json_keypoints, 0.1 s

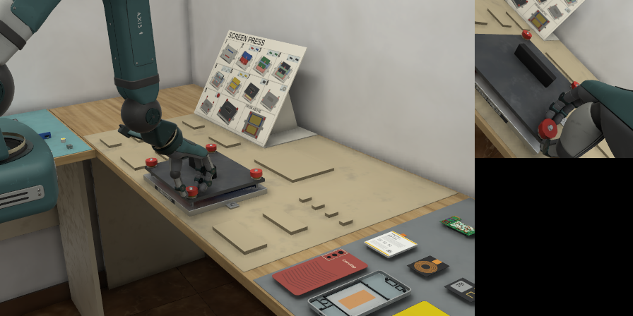R 459 108 56, 2 5 -100, 99 16 3, 30, tips 9 25 123, 24 67 126, 6 72 125. Base. Camera -45 -924 568, 48 80 -36, 85 -53 -3
{"arm": {"points": [456.9, 102.3, 175.6, 435.0, 104.3, 55.1, 483.9, 112.3, 56.5], "thumb": [8.9, 24.9, 123.3], "index": [23.9, 67.3, 125.5], "middle": [6.0, 71.6, 125.3]}, "base": [0.0, 0.0, 0.000]}

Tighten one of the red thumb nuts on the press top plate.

{"arm": {"points": [442.3, 132.1, 173.0, 437.1, 97.3, 55.6, 479.8, 123.4, 56.6], "thumb": [13.9, 23.9, 124.3], "index": [23.9, 69.6, 125.5], "middle": [6.0, 70.1, 125.8]}, "base": [-0.1, 0.0, 0.000]}
